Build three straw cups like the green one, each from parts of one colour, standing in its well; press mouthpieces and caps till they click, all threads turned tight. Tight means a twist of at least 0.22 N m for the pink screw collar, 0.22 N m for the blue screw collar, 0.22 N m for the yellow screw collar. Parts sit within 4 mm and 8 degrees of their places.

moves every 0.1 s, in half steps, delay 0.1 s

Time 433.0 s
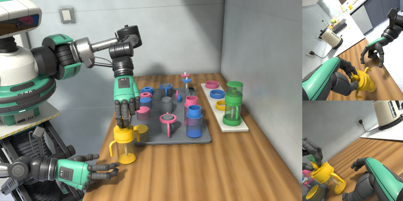C525 R457618405561534571576500435074t515502624i524591625m506592625r490540566l479539560e327590373 L473593423500600500487500599015t515468624i525437626m506440624r490457556l478458551e472548531

Li499498499r500501504l500502505
Lm501498501r500503504l501501504
L500494500i500501500r500502505l501502504
L500468500r500501505l501500504
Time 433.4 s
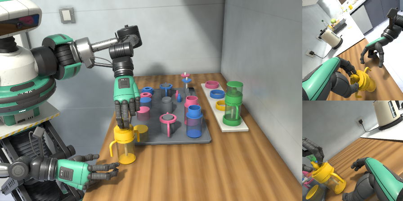C525 R457618405561534571576500435074t515502624i524591625m506592625r490540566l479539560e327590373 L473593423500600500487500599024t515473624i523433625m506434625r490459560l478460555e472548531

L502444508t500503500i500497500m500496500l500500504
L510450539500498500500t500509500i500491500m500491500l500500502
L523470570500496500500t500514500i500486500m500486500r500500501l500500501e488500561
L531494589500496500500t501517500i500483500m500483500e484514581
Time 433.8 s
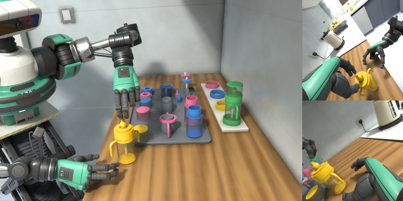C525 R457618404561534571576500435074t515502624i524591625m506592625r490540566l479539560e327590373 L474585426500600500486500599031t514476624i524430625m506430625r490460565l479461559e472547534

L532514593500494500500m500488500e478522583
L527536584500494500500t500507500i500494500
L522548569500496500500
L518556549502498499500
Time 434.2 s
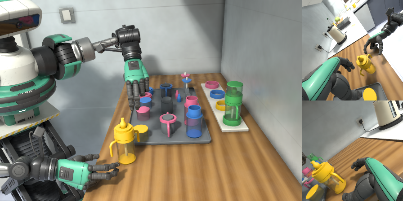C525 R457618405561534571576500435074t515502624i524591625m506592625r490540566l479539560e327590373 L480587445500600499482501598064t515492624i524414625m507414625r490460566l479461559e467551552

L512560530
L505564515
L502566508
L501564504
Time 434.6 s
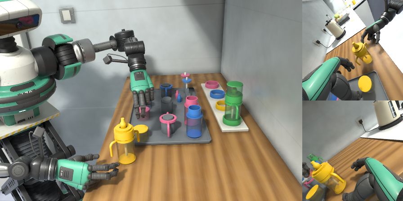C525 R457618405561534571576500435074t515502624i524591625m506592625r490540566l479539560e327590373 L483600452500600500481500598065t515494624i524413625m507413625r490460566l479461559e464557559

L500556500
L498534501
hold
hold
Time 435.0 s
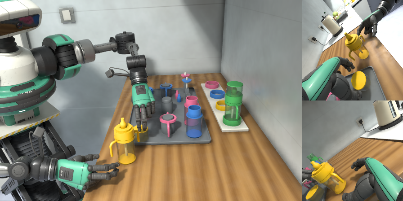C525 R457618405561534571576500435074t515502624i524591625m506592625r490540566l479539560e327590373 L483611453500600500481500598065t515493624i524413625m507413625r490460566l479461559e464560560

hold
hold
L502514499
L501530497
L499536498
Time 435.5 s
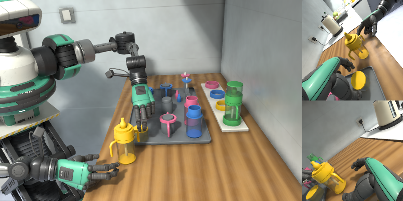C525 R457618405561534571576500435074t515502624i524591625m506592625r490540566l479539560e327590373 L483612453500600500481500598065t515493624i524413625m507413625r490460566l479461559e464560560

L500532500t500495500i500503500m500503500
L500520500t500490500i500508500m500508500
Lt500487500i500512500m500512500
Lt500498500i500501500m500501500
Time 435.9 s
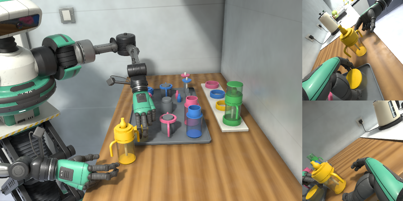C525 R457618405561534571576500435074t515502624i524591625m506592625r490540566l479539560e327590373 L483619453500600500481500598057t515489624i524417625m507416625r490460566l479461559e465561559

Lt501491499i499503499m500502499r500500499l500500499
Lt502481497i499506499m500505498r500500497l501500497
L500494500t502477496i499511499m499509498
L500466500r500500497l501499497
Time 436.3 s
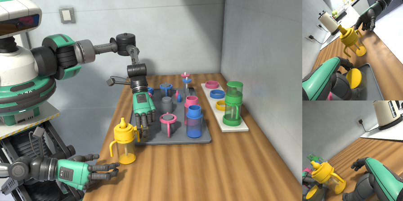C525 R457618405561534571576500435074t515502624i524591625m506592625r490540566l479539560e327590373 L483619453500600500481500598051t515485624i524418625m507420625r490460564l479461558e465561559

L498434501t501477496i499515499m500512498r500500497l501500498
L499410503t501478496l500500498e497480505
L498398501r500500497l500500498e499474498
L500392500i499513498l500500498e504474492
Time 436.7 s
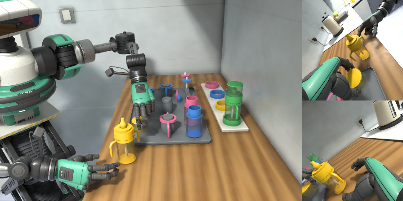C525 R457618405561534571576500435074t515502624i524591625m506592625r490540566l479539560e327590373 L483607453500600500481500598049t515484624i524420626m506421625r491460561l479461555e464559560

L499396496501498502500r500499497l500499498e504474486
L493410477501486502500e512470471
L483428453500474500500e517462455
L472454427500460500500t503476495r499499499l500499499
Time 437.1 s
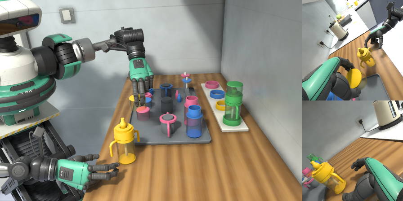C525 R457618405561534571576500435074t515502624i524591625m506592625r490540566l479539560e327590373 L482585451500600500477500597049t514485624i524420625m507421625r491459558l479460553e465553556

L467472410500448500500
L464484402500442500500
L466490408500444500500r500499499l500499499e508448388
L473508431498460501500e500462414
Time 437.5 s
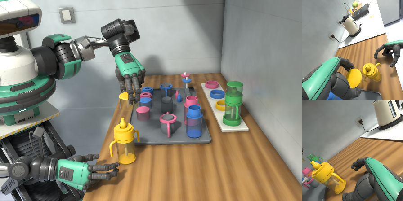C525 R457618405561534571576500435074t515502624i524591625m506592625r490540566l479539560e327590373 L476578433500600500445500583049t515485624i524420625m507421625r490458557l478459552e470543538

L485528459498476501500
L493542483
L496544495500496500500
L500530500
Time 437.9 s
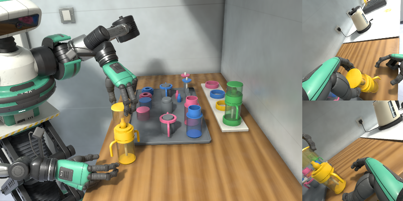C525 R457618405561534571576500435074t515502624i524591625m506592625r490540566l479539560e327590373 L472583423500600500429500570049t515485624i524420625m507421625r490458556l478458551e470539524

L500510500
hold
hold
hold
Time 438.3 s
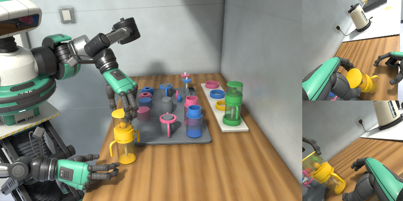C525 R457618405561534571576500435074t515502624i524591625m506592625r490540566l479539560e327590373 L472586422500600500428500569050t515485624i524419625m507421625r490458556l478458551e471540524

hold
hold
L501498502
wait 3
L501504502t504464490i498519496m499517495
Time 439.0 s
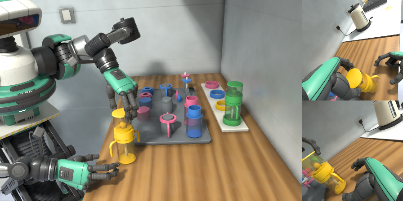C525 R457618405561534571576500435074t515502624i524591625m506592625r490540566l479539560e327590373 L472586423500600500428500569050t515485624i524419625m507421625r490458556l478458551e471540524

L503510501t505456485i497524495m499521493r500499500
L503512501t505455484
L501510502t505454483i498526494m499522493
L498510501
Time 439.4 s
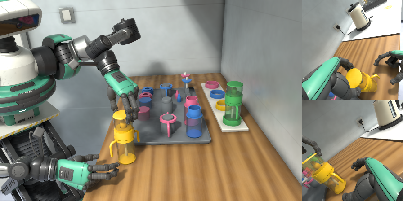C525 R457618405561534571576500435074t515502624i524591625m506592625r490540566l479539560e327590373 L473588423500600500428500569049t515484624i523419625m506421625r490457556l478458551e471541525

L498512501
L500508500
hold
L500502500
hold
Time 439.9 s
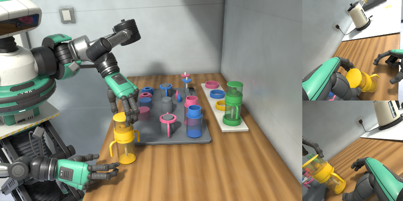C525 R457618405561534571576500435074t515502624i524591625m506592625r490540566l479539560e327590373 L473590423500600500428500569049t515484624i524420625m505421625r490457556l478458551e471542525

L500504500
L500510500
L500518500
L500526500
L501534502
Lt505454483i497525495
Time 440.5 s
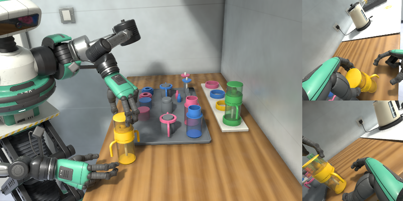C525 R457618405561534571576500435074t515502624i524591625m506592625r490540566l479539560e327590373 L472590423500600499428501570049t515484624i524420625m505421625r490457556l478458551e471542525

hold
hold
L503508501
L503490501e497488503
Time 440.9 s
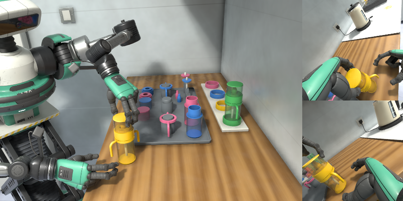C525 R457618405561534571576500435074t515502624i524591625m506592625r490540566l479539560e327590373 L472591423500600499428501570049t515484624i524420625m505421625r490457556l478458551e471542525

L502488499
hold
hold
hold
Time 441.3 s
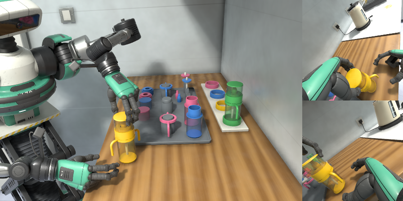C525 R458618405561534571576500435074t515502624i524591625m506592625r490540566l479539560e327590373 L473589423500600500428500569049t515484624i524419625m505421625r490457556l478458551e471541525

hold
L500498500
L500480500t504460488i498522496m501519495
L498448501t503465490i498519497m501517496
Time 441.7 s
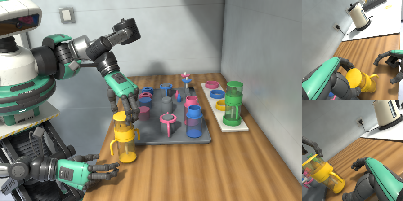C525 R457618405561534571576500435074t515502624i524591625m506592625r490540566l479539560e327590373 L473589423500600500428500569049t515484624i524419625m505421625r490457556l478458551e471541525

L501420502t503468492i499517497m500515496
L503402503t503471494i499516498m500514497
L513398513t502473494i499515498m500513497e487466504
L529404526500496500500t502474494i498514498e486468515
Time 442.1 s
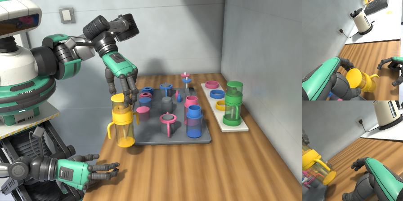C525 R457618405561534571576500435074t515502624i524591625m506592625r490540566l479539560e327590373 L473571423500600500428500570050t515485624i525420625m506421625r490457556l478458551e470537524

L550424543500490500500t502474495i498513498m500512497
L568452556500482500500t503475495
L580476565500480500500t503476495m500511497
L583490568500480500500i499512499
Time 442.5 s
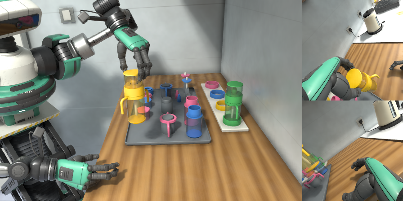C525 R457618405561534571576500435074t515502624i524591625m506592625r490540566l479539560e327590373 L485557433500600500422500562050t515485624i524420625m506421625r490457556l478458551e468533530

L583496570499480498500t502476496e498514545
L583496568501480497500e496510539
L583494568502480499500e497512530
L583496568500480500500e498516528
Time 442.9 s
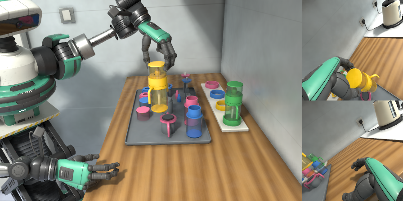C525 R457618405561534571576500435074t515502624i524591625m506592625r490540566l479539560e327590373 L503556448500600500414500550050t515486624i524419626m506421625r490457556l478458551e468536539

L583498568500482500500e498516526
L583496568502482499500e497508518
L583496568501480497500e498506513
L581496568499480498500e499506511
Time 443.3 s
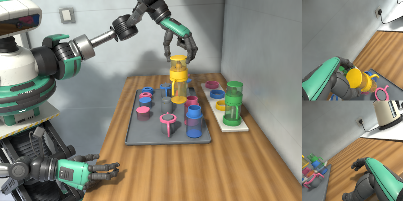C525 R458618405561534571576500435074t515502624i524591625m506592625r490540566l479539560e327590373 L521556463499600500407499538050t515486625i524419626m506421625r490457556l478458551e467539544

L581496568500480500500e498504507
L583496568500480500500
L583496568499482498500
L583496568501482497500t502477496m499510498
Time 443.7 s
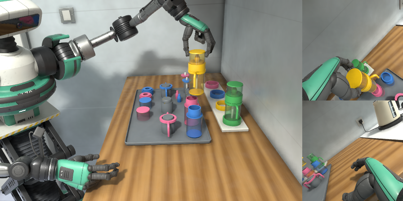C525 R457618405561534571576500435074t515502624i524591625m506592625r490540566l479539560e327590373 L539555478499600500403499524050t515486625i524419626m506421625r490457556l478458551e467540545

L583496568501480497500
L582496566499480498500
L580504565500480500500
L577516561502480499500e507490451
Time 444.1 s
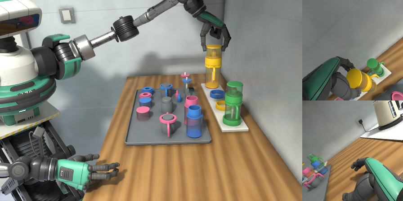C525 R457618405561534571576500435074t515502624i524591625m506592625r490540566l479539560e327590373 L557555492499600499400500510050t515486625i524419626m505421625r490457556l478458551e468540541

L564526549501482497500
L545534534501488497500
L528542522
L517546513499498498500
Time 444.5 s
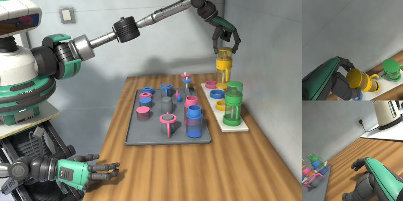C525 R457618405561534571576500435074t515502624i524591625m506592625r490540566l479539560e327590373 L569562502499600500400499499050t515486625i524419626m505421625r490457556l478458551e470540532

L511550507
L505550503
L500550500
L498550501
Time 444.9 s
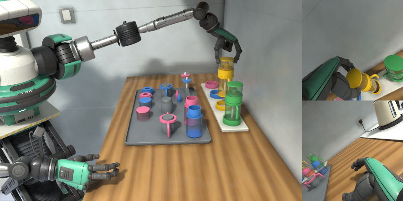C525 R458618405561534571576500435074t515502624i524591625m506592625r490540566l479539560e327590373 L571573504500600500400500498050t515486625i524419626m505421625r490457556l478458551e471545535

L498536501
L500516500
hold
hold
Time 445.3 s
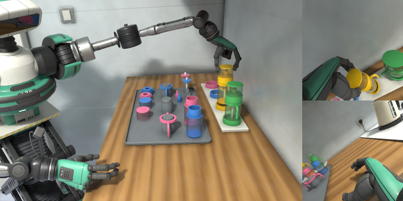C525 R458618405561534571576500435074t515502624i524591625m506592625r490540566l479539560e327590373 L572579504500600500400500498050t515486625i524419626m505421625r490457556l478458551e471548538

hold
hold
hold
L498502501500498500500
L498506501500496500500
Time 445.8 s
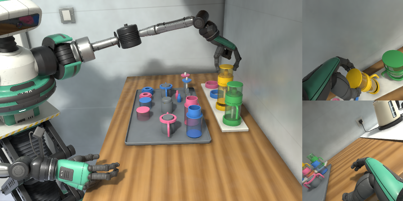C525 R458618405561534571576500435074t515502624i524591625m506592625r490540566l479539560e327590373 L571579504500600500400500498050t515486625i524419626m505421625r490457556l478458551e471548538

L501508502
L501510502
L500512500
L498510501
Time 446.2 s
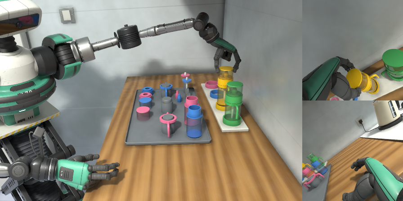C525 R457618405561534571576500435074t515502624i524591625m506592625r490540566l479539560e327590373 L572582504500600500400500497050t515486625i524419626m505421625r490457556l478458551e471549539

L497504499
hold
L500498500
hold
hold
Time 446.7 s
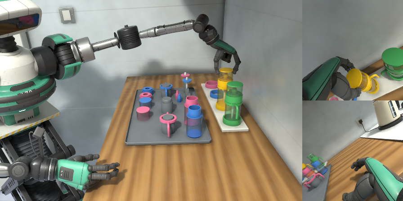C525 R457618405561534571576500435074t515502624i524591625m506592625r490540566l479539560e327590373 L571583504500600500400500496050t515486625i524419626m505421625r490457556l478458551e471550539

hold
L498508501
L498516501
L500518500
L500514500t501482497i499509499m500508498
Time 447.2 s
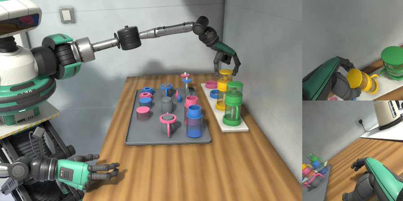C525 R457618405561534571576500435074t515502624i524591625m506592625r490540566l479539560e327590373 L571585504500600500400500497050t515486625i524419626m505421625r490457556l478458551e471550540

Lt500494500i500503500m500503500
Lt500501500i500499500m500499500
Lt500501500i500499500
Lt500501500i500498500m500498500
Lt500502500i500498500m500498500
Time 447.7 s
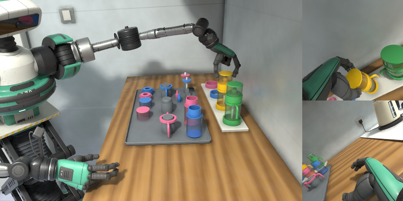C525 R457618405561534571576500435074t515502624i524591625m506592625r490540566l479539560e327590373 L571587504500600500400500497054t515488625i524418626m505419625r490457556l478458551e471551540

Lt500506500i500494500m500494500r500501501l500501501
Li500496500r500500503l500500503
Lt500503500i499499500m501497500r500501504l500501504
Lr500503504l501502506
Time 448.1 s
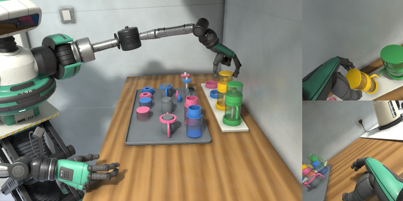C525 R457618405561534571576500435074t515502624i524591625m506592625r490540566l479539560e327590373 L571587504500600500400500497065t515493625i524413626m506414625r490457558l478458553e471551540

L500494500t500499500r500502505e498490501
L498468501r500501505l500500502
L495442497499502498500t500498500i500502500m500503500r500500504l500501502
L480446477500514500500t500496500i500504500m500505500
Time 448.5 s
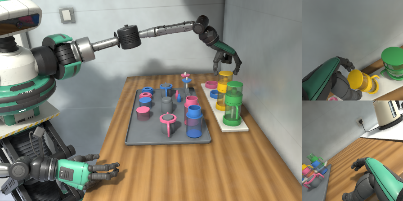C525 R458618405561534571576500435074t515502624i524591625m506592625r490540566l479539560e327590373 L571582504500600500400500497063t515492625i524414626m506414625r490460564l478460558e471549540

L464464455502530499500i500504500m500505500
L449490439502544499500t500496500i500504500
L441508429500552500500t500499500i500501500
L437518424498554501500t500492499i500504499m500505499r500500499l501499499
